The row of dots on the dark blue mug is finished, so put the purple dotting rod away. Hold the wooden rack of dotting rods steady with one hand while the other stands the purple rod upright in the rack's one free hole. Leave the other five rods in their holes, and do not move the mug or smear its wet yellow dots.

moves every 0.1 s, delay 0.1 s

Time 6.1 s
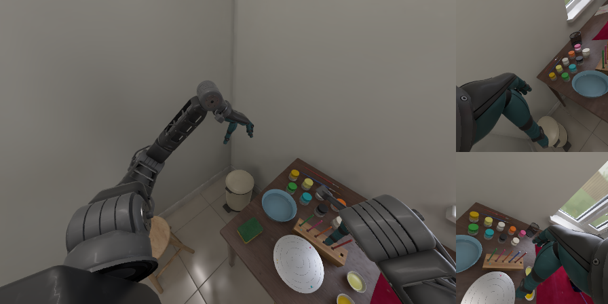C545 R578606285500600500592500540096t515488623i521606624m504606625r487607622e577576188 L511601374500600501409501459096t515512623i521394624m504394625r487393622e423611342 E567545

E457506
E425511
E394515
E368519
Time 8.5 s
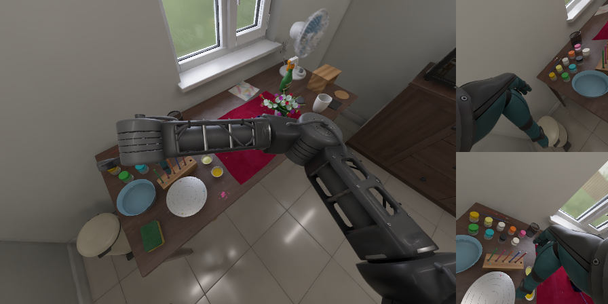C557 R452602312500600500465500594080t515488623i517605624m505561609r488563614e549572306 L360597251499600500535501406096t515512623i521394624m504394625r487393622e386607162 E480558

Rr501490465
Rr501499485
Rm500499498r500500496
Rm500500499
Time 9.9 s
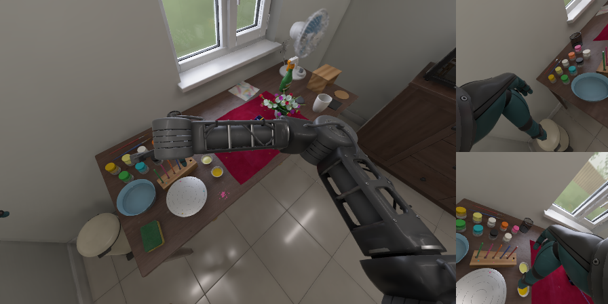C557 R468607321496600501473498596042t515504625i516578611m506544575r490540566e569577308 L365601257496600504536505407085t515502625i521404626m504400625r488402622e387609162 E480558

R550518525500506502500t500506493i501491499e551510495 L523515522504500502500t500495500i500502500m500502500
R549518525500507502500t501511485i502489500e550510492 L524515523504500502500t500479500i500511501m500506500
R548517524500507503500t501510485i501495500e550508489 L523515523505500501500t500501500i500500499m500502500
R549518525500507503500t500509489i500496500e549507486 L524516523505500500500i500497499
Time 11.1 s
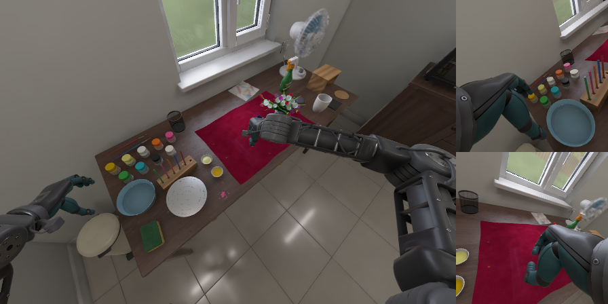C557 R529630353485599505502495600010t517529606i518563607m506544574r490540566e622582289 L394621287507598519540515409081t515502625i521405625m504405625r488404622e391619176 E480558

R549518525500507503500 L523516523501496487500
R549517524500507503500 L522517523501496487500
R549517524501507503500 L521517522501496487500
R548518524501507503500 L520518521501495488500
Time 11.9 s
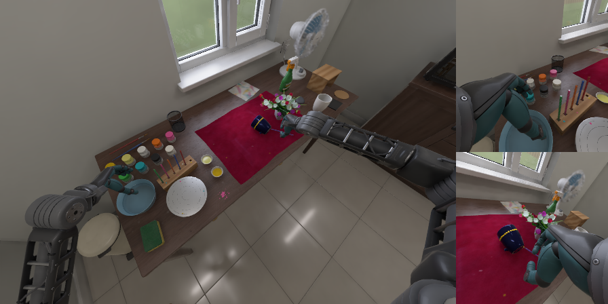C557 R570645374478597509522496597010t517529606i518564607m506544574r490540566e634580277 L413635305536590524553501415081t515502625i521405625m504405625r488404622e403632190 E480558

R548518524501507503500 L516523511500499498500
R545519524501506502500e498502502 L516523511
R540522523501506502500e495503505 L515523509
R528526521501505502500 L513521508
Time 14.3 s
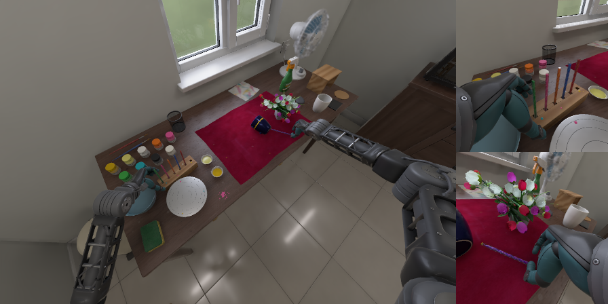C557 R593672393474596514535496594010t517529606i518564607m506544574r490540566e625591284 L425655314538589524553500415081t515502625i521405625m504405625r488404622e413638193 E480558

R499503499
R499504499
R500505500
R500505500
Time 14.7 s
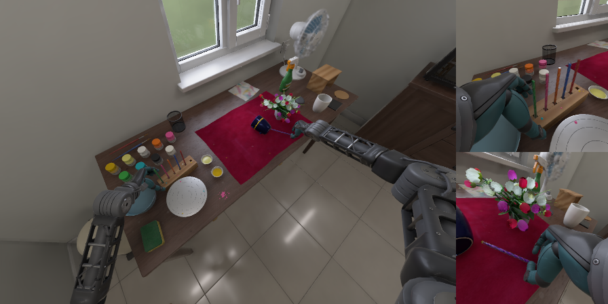C557 R593673392474596514535496594010t517529606i518564607m506544574r490540566e624591284 L425655314538589524553500415081t515502625i521405625m504405625r488404622e413638193 E480558

R500505500499500500500
R500506500
R500506500
R500505500
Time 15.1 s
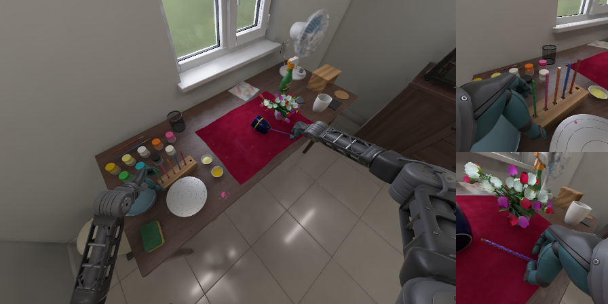C557 R593676392474596513535497594010t517529606i518564607m506544574r490540566e623592285 L425655314538589524553500415081t515502625i521405625m504405625r488404622e413638193 E480558

R500505500
R500505500
R500506500
R500500500
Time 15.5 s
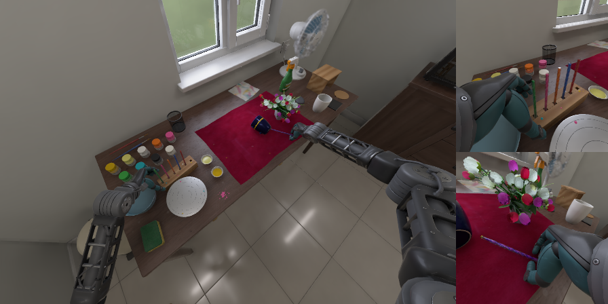C557 R593677393474596513535497594009t517530606i518564607m506544574r490540566e622593285 L425655314538589524553500415081t515502625i521405625m504405625r488404622e413638193 E480558

Rt500500501
hold
hold
hold
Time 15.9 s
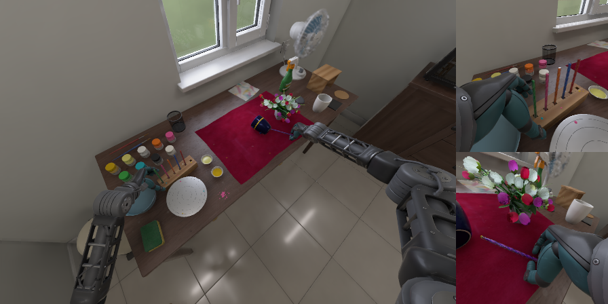C557 R593677393474596513535497594009t517530606i518564607m506544574r490540566e623593285 L425655314538589524553500415081t515502625i521405625m504405625r488404622e413638193 E480558

hold
R499500500
Rt500505500i500496500
hold
Ri501495500
Ri501495500
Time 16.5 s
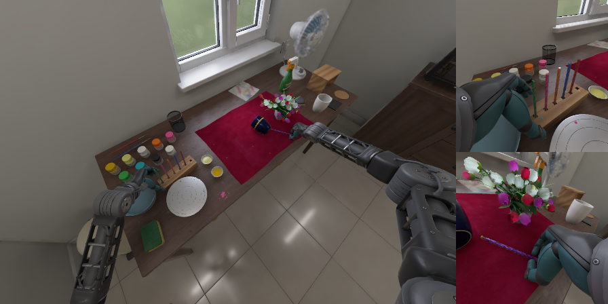C557 R592677393474596513535497594003t518534606i518560608m506544574r490540566e623593285 L425655314538589524553500415081t515502625i521405625m504405625r488404622e413638193 E480558

Rt500501500i501495500
Rt500501500i500495500
Rt500502500i500495500
Rt500503500i500495500
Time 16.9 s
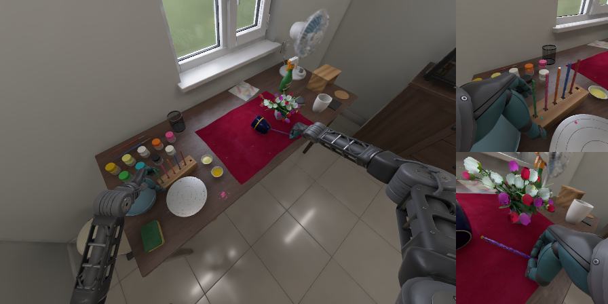C557 R592677393474596513535497594000t517536606i519554608m506544574r490540566e623593285 L425655314538589524553500415081t515502625i521405625m504405625r488404622e413638193 E480558

Rt500503500i500498500
Rt500501499i500498499m500500499
R500499500t500502498i500497498m500500497r500500498
R500497500i501497498r500500497
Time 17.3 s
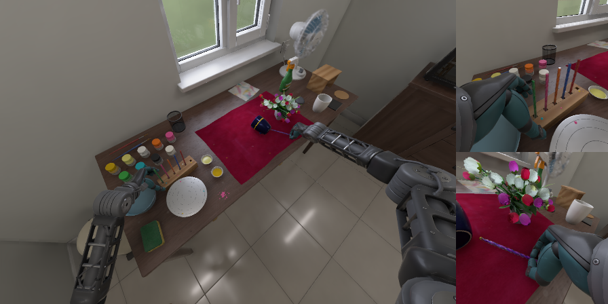C557 R592677393474596513535497594000t517536606i519553608m506544573r490540565e623593285 L425655314538589524553500415081t515502625i521405625m504405625r488404622e413638193 E480558

R500494499m500500497r500500497
R502489498m500500497r500501498
R504484496
R506475493
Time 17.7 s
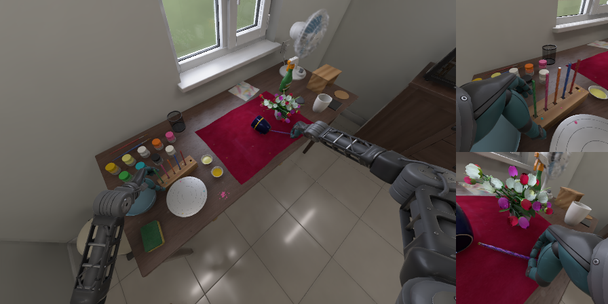C557 R593672392474596513535497594000t517536606i519553608m507544569r490541562e625591284 L425655314538589524553500415081t515502625i521405625m504405625r488404622e413638193 E480558

R507465491
R508455490
R507449492
R504446495
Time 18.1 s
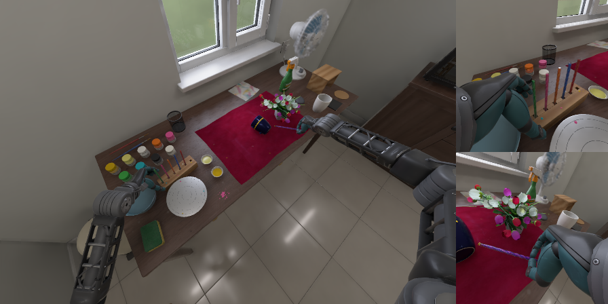C557 R596655388474596513535496593000t517536606i519553608m507544569r490541562e633583278 L425655314538589524553500415081t515502625i521405625m504405625r488404622e413638193 E480558

R501448498500499501500
R499466499
hold
hold
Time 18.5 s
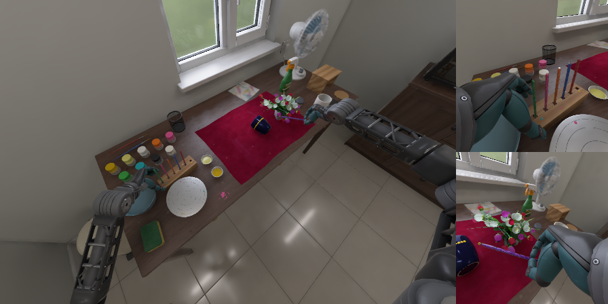C557 R596640388474596513535497594000t517536606i519553608m507544569r490541562e636578275 L425655314538589524553500415081t515502625i521405625m504405625r488404622e413638193 E480558

hold
hold
hold
R501500500
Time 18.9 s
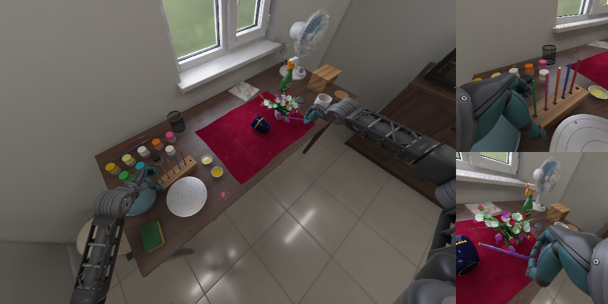C557 R596641388473595513535497594000t517536606i519553608m507544569r490541562e636578275 L425655314538589524553500415081t515502625i521405625m504405625r488404622e413638193 E480558

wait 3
R497500499501497499500 L502504501t500497500i500503500m500501500r500503500
R491499497503494498500 L504508502t500490501i500508501m500503500
R484497494506489496500 L507512503t500496500i500504500m500502500
R478495492508485494500 L507515504500499500500t500501499i500499500
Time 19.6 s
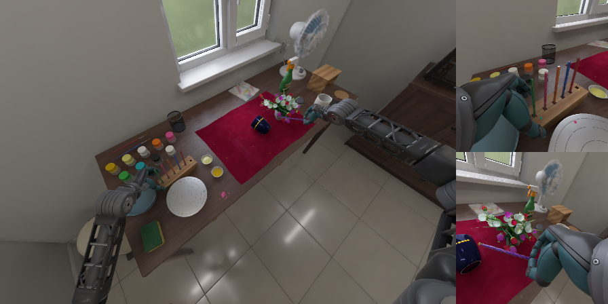C557 R594640387474596514529493595000t517536606i519553608m507544569r490541562e637578274 L426657314538589524553500415072t515496625i521410625m504407625r488406621e414639194 E480558

R471494489511480493500 L506516503t500504499i500496500
R466494488513478493500 L504516502
R464494487514477493500 L502512501
R462493487514476493500 L501508501t500493500i500506500m500506500r500506500
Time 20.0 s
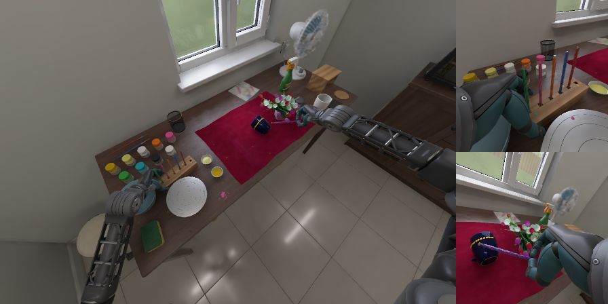C557 R582638382479595524499476597000t517536606i519553608m507544569r490541562e639577271 L429664315538589524554500416077t515499624i521407625m504407625r488407622e417640194 E480558

R463492487514476493500 L500504501t500487500i500512500m500512500r500512500
R463493486514477493500 Lt500487500i500511500m500512500r500512500
R463494486515477494500 Lt500497500i500501500m500499500r500504500
R462493486516477495500 Lt501485499i500507500m500499500
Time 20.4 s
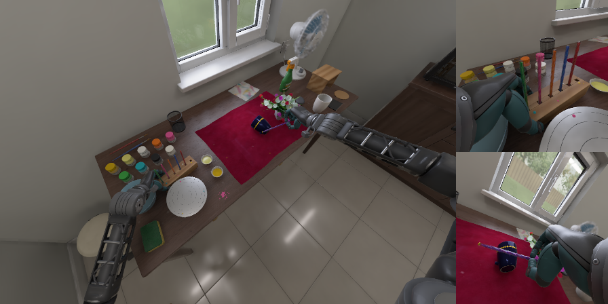C557 R566635377478591536464459584000t517536606i519553608m507544569r490541562e639577271 L429665316538589524554500416059t515490624i521415626m504418625r488418622e417641193 E480558

R462493486516477496500 Lt502468495i500517499m500505499
R462493486516477496500 Lt503459489i499524497m500511498
R461493486517478496500 Li499526496
R461492486517478497500 Lt503459487i499532494m500515497r500505500
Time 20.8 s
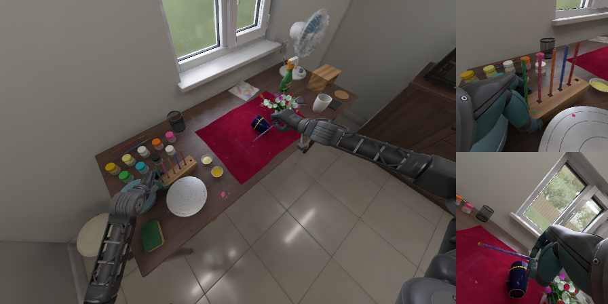C557 R550631371470583548437445555000t517536606i519553608m507544569r490541562e638580272 L429665316538589525554500416055t515485624i521413626m504416625r488417622e417641193 E480558

R460494485517478497500 Lm500516497
R460492486518478498500 Lt503463489i500530495m500515497r500505500
R459494485518478498500 Lt503467491i500524497m501513498r500505499
R458493485517478498500e485513515 Lt502472493i500520498m501510498r500504499
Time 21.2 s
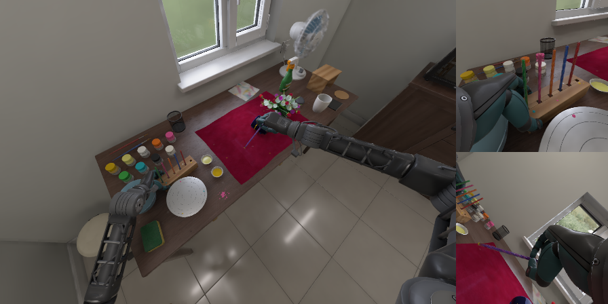C557 R532628365456570556423438517000t517536606i519553608m507544569r490541562e634584277 L429665316538589524554500416055t515485625i521414625m504417625r487420622e417641194 E480558

R456492486517478498500e482511518 Lt501476495i500518498m501509498r500503500
R456493485517478498500 Lt501479496i500516499m500508499r500502500
R456491486518478498500 Lt500480497m500507499
R456492486517478497500 Li500516499
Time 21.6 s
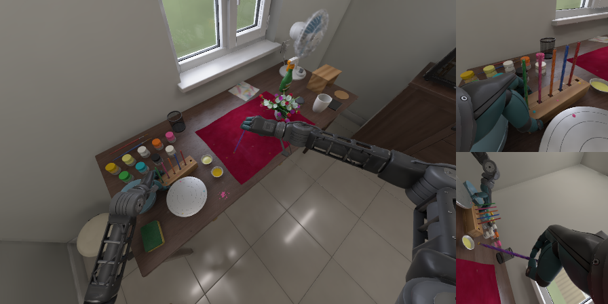C557 R513624358439558555423441476000t517536606i519553608m507544569r490541562e625588284 L429665316538589524554500416056t516487624i521414625m504417625r487420622e417641193 E480558

R456491486517477497500 Lt500477496i500518498
R456491486517477498500 Lt501471494i499521498m500508499
R457492486516477498500 Lt502467492i499523497m500510498r500503500
R456492487516477498500 Lt502466492i499524497
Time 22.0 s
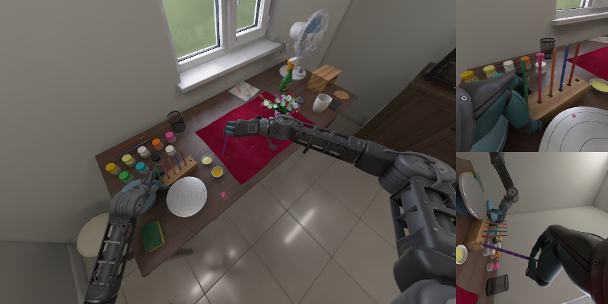C557 R494621352424547545435455439000t517536606i519553608m507544569r490541562e612589294 L429665316538589525554500416056t515487624i521415625m504417625r487421622e417641193 E480558

R456491488516477499500
R457492488515478498500 Lt501467492i500523497
R458496489513480498500 Lt501468492i500522497
R459500492511483498500 Lt501470493i500521497m501509498
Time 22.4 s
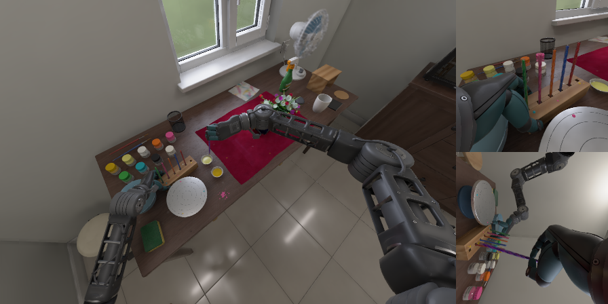C557 R476617346413540528460473413000t517536606i519553608m507544569r490541562e593589303 L429665316538589525554500416055t515487624i521415625m504418625r487421622e417641193 E480558

R461508497508488499500 Lt501471494i500520498m501508499
R463514501505493499500 Lt500472494
R467521503 Lt500473495i500519498
R472522505 Lt500474495m500507499
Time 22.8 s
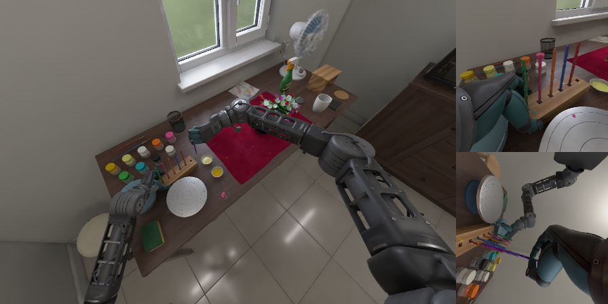C557 R460621344410539517474483405000t517536606i519553608m507544569r490541562e574591306 L429665316538589525554500416056t515487624i521415625m504417625r487421622e417641193 E480558

R481521504 Lt500475495i500518498
R488517503 Lr501502500
R494511502
R498505501 Lt500474495i500519498
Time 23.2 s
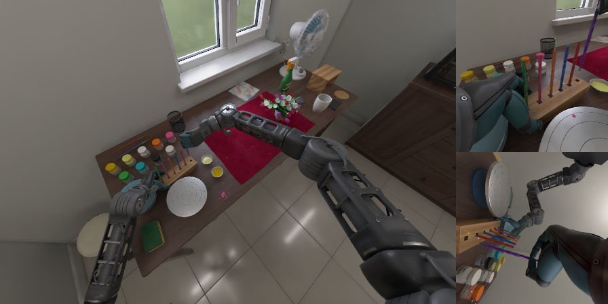C557 R452629346410539518474483405000t517536606i519553608m507544569r490541562e565594305 L429665316538589525554500416056t515487624i521415625m504417625r488421622e417641193 E480558

R500502500
R501502500 Lt500473495m500508499
hold
Rt501502499r500500499
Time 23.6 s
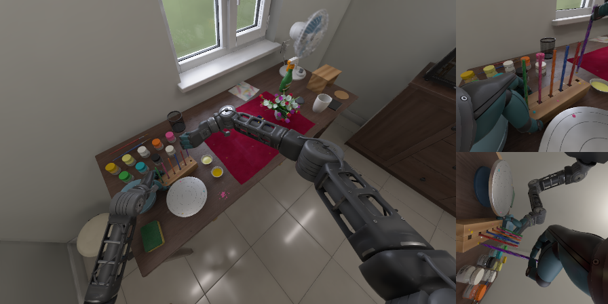C557 R452630346410539518474483405000t517536606i519553608m507544569r490541562e565594305 L429665316538589525554500416056t515487624i521415625m504418625r488421622e417641193 E480558

hold
hold
hold
hold
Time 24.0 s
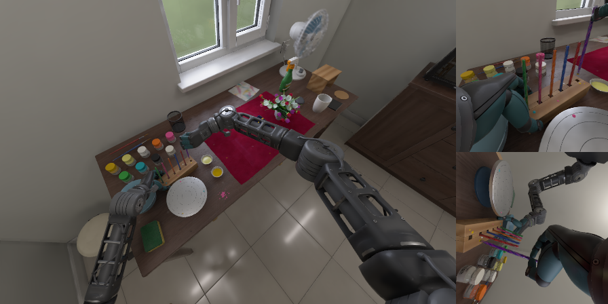C557 R452630346410539518474483405000t518536606i519553608m507544569r490541561e565594305 L429665316538589525554500416056t515487624i521415625m504418625r488421622e417641193 E480558

L501500500
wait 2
R500501499 L501500500
R501503498501499500500
R502506497503499500500
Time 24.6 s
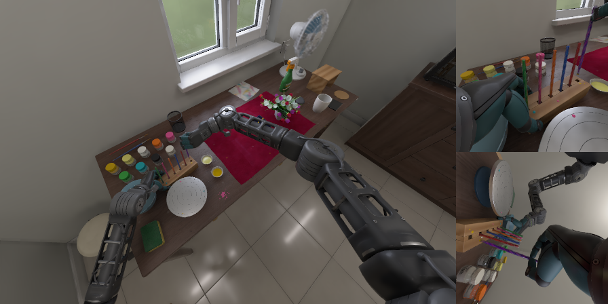C557 R452630346410539518474483405000t518536606i519553608m507544569r490541561e565594304 L429665316538589525554500416056t515487624i521415625m504418625r488421622e417641194 E480558

R503507496503500500500
R502507496503500500500
R502506497502500500500
R501504499
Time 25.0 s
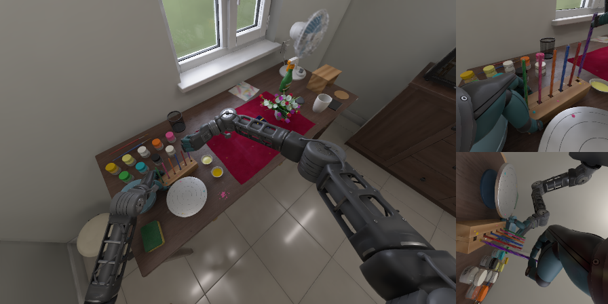C557 R453633344410538519475487404000t518536606i519553608m507544569r490541561e567595304 L429665316538589525554500416056t515487624i521415625m504418625r488421622e417641194 E480558

R501503500
hold
hold
hold
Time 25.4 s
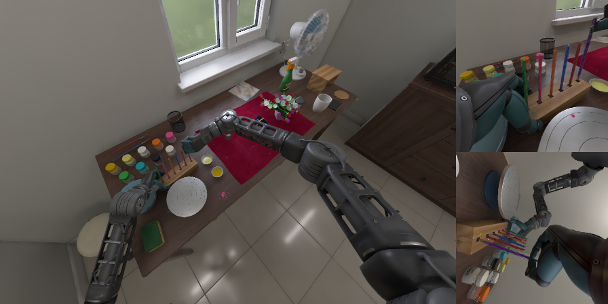C557 R453634344410538519474487404000t518536606i519553608m507544569r490541561e567596304 L429665316538589524554500416056t515487624i521415625m504418625r488421622e417641194 E480558

hold
R501501501
hold
R501502500
R500503500
R500505500
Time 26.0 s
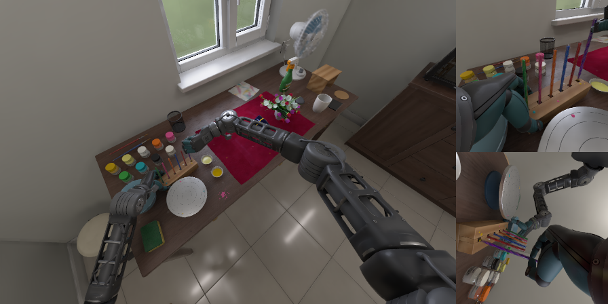C557 R453635344410538519474487404000t518536606i519553608m507544569r490541561e567596304 L429665316538589524554500416056t515487624i521415625m504418625r488421622e417641194 E480558

R500505500
R500505499
R500504498
R500505498
